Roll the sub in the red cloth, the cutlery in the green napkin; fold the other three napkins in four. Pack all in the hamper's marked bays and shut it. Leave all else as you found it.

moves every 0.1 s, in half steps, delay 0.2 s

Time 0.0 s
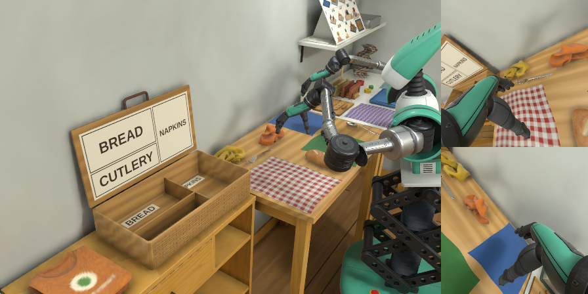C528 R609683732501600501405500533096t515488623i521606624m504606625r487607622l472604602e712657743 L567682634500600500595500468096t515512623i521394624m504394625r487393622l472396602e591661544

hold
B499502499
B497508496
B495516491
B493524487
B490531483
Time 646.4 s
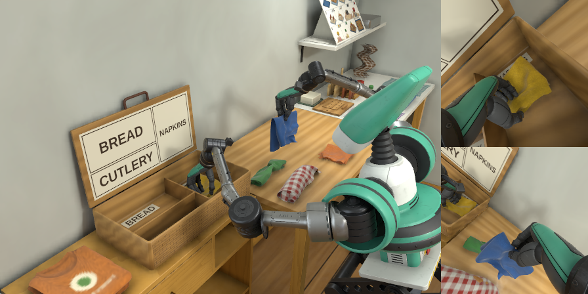C528 R556663620500600500419500559000t514539624i519554626m502549626r488547622l472548609e650650628 L482719576519597485577476441034t515478624i521429625m504429625r488428621l473426609e513683487

L521488484
L517482489
L510476495502502504500
L500470500507500508500
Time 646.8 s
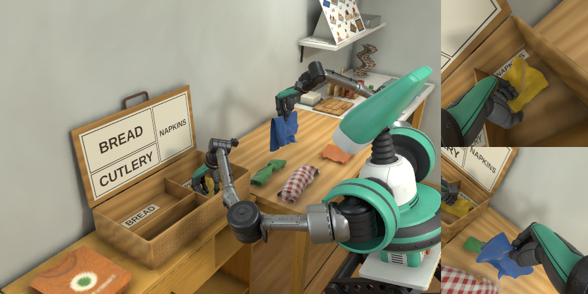C528 R556663620500600500419500559000t514539624i519554626m502549626r488547622l472548609e650650628 L486716573519597486577476441034t515478624i521429625m504429625r488428621l473426609e513683484

L492462507509500511500
L487456511509500511500
L479450518509500511500
L476450522509500511500
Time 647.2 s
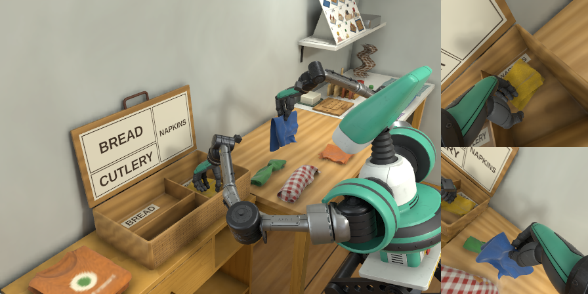C528 R556663620500600500419500559000t514539624i519554626m502549626r488547622l472548609e650650628 L485709574512599491579485440034t515478624i521429625m504429625r488428621l473426609e512681483

L483466515
hold
hold
hold
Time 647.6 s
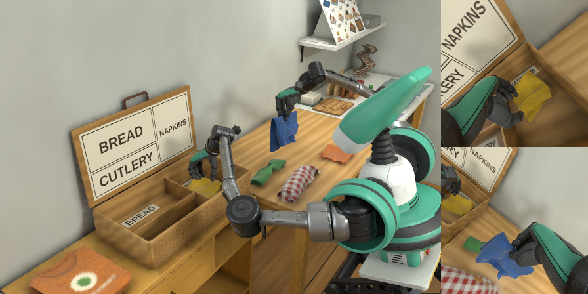C528 R556663620500600500419500559000t514539624i519554626m502549626r488547622l472548609e650650628 L481702577507600495579491440034t515478624i521429625m504429625r488428621l473426609e512679485

R489498493 L502472494502502504500
R479496486 L503444488504502506500
R470494480502502500500 L503430482504502506500
R468496478 L500438478504502506500
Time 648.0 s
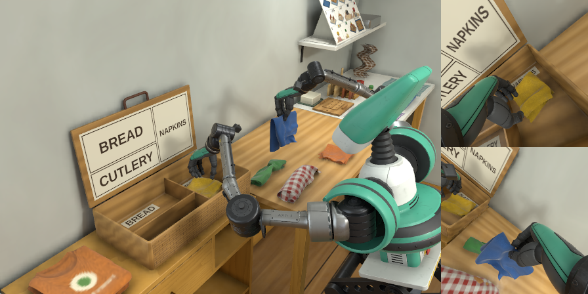C528 R554663619500600500419500559000t514539624i519554626m502549626r488547622l472548609e647649628 L481697576505600496579494439034t515478624i521429625m504429625r488428621l473426609e512677484

R464496477 L498450474504502506500e494480474
R462498475 L496458472504504506500
R458498471 L492466467502506504500
R453500467 L487474459502510502500
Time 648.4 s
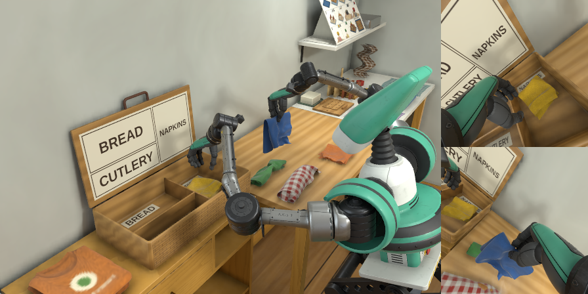C528 R546662614500600501420499560000t514539624i519554626m502549626r488547622l472548609e639647626 L481686572500600499578499437034t515478624i521429625m504429625r488428621l473426609e510673479

R447500464500502500500e449480482 L480478449500512500500
R443500460 L474480440500512498500
R441498456 L471480432500512498500
R438500454 L469482428500512500500
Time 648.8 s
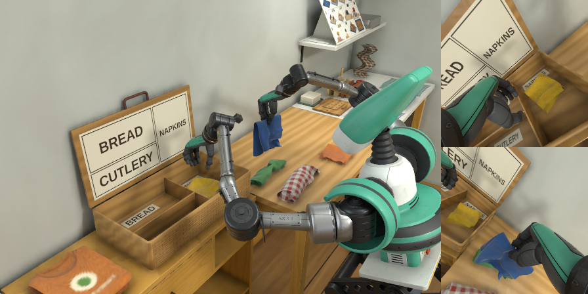C528 R535662607500600501420500561000t514539624i519554626m502549626r488547622l472548609e628643623 L477681561500600500573500431034t515478624i521429625m504429625r488428621l473426609e509673471

R438500454 L466486426500510500500
R438500454 L467488428500510500500e506496443
R440500454 L469492432500512500500
R443500456 L473494436500512500500
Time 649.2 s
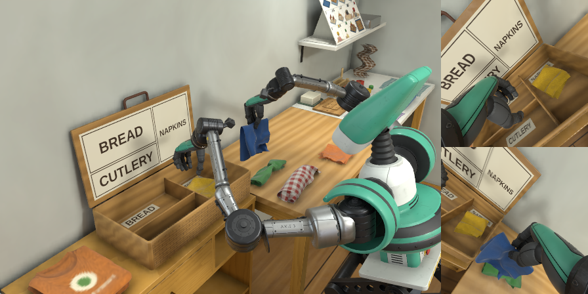C528 R522662598501600501420500561000t514539624i519554626m502549626r488547622l472548609e615641616 L470678546500600500567500426034t515478624i521429625m504429625r488428621l473426609e510673459

R445502458498500500500 L475498440500512500500
R445502458498500498500e448488452 L476498442500512500500
R443506456498500498500 L478498441498512498500
R443508456 L478498441498512498500
